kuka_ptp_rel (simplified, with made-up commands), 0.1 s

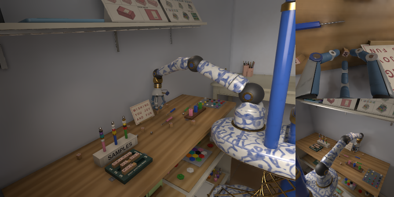R joints 4 60 -2 52 13 73 -68, 669 -8 46, -5 19 -98, 53 84 14, 31, tips 0 -23 146, 21 12 147, -20 12 147. Torso joints 477. Base. Camera -117 965 546, 63 -70 -32, -76 -64 -9

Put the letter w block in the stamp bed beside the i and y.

PTP_REL {A1 -0.09, A2 0.23, A3 0.07, A4 0.59, A5 0.01, A6 -0.83, A7 -0.05}
